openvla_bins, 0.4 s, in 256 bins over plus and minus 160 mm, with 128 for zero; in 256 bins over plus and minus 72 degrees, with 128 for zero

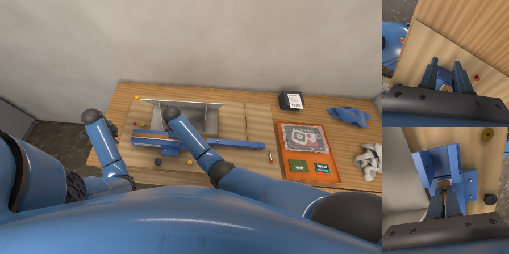R -79 51 874, 0 46 89, -9 88 -46, 10. L -403 64 855, 0 46 89, -26 -86 45, 31. Base. Camera 1711, 0 -46 -89

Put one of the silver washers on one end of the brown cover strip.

128 129 131 128 128 128 0 128 128 128 128 128 128 83 128 128 128
